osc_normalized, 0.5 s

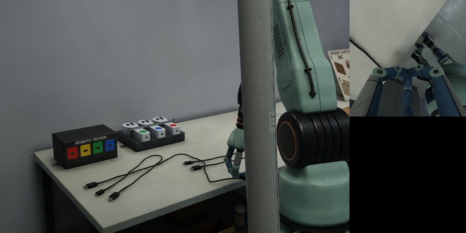R 270 -93 27, -4 21 -98, -100 -7 3, 0, tips 0 -4 134, 6 4 135, -6 3 133. Base. Camera -467 661 525, 78 -56 -29, -58 -82 1

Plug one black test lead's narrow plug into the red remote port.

[0.114, 0.338, -0.010, 0.000, 0.000, 0.000, 0.50, 0.000, 0.000, 0.000, 0.000, 0.000, 0.000, 0.000, 0.000, 0.000, 0.000, 0.000, 0.000]
